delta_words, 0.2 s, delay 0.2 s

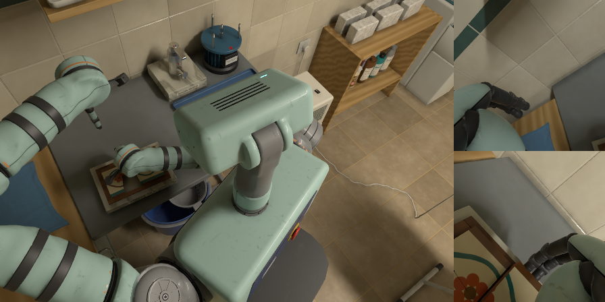R -283 966 549, -2 100 5, -50 -5 87, 46, tips 13 10 105, 18 69 105, 3 69 105. L -298 618 480, 0 100 0, 80 0 -60, 81, tips 13 10 103, 18 -89 104, 3 -90 105. Base. Camera 1016, 4 84 53, 100 -5 0

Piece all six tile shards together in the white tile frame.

R down 8 near 2 close 15t501515498i500493500m500493499 L right 0 B500500500
